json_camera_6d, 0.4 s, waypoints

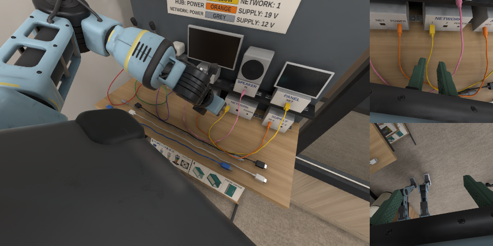R 416 165 124, 0 64 77, 71 54 -45, 110. L 106 -55 538, 44 16 88, 71 53 -45, 22. Base. Head 44 50. Camera 507, 0 -64 -77
{"right": {"position": [0.416, 0.165, 0.124], "rotation": [0.699, -0.548, 0.459, 0.715, 0.537, -0.449], "gripper": 0.110}, "left": {"position": [0.106, -0.055, 0.538], "rotation": [0.546, -0.830, -0.117, 0.714, 0.534, -0.453], "gripper": 0.022}, "base": [0.000, 0.000, 0.000], "head": [0.774, 0.873]}

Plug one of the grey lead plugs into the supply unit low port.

{"right": {"position": [0.416, 0.165, 0.124], "rotation": [0.699, -0.547, 0.460, 0.715, 0.536, -0.449], "gripper": 0.110}, "left": {"position": [0.124, -0.043, 0.505], "rotation": [0.693, -0.684, -0.229, 0.475, 0.672, -0.569], "gripper": 0.019}, "base": [0.000, 0.000, 0.000], "head": [0.772, 0.873]}
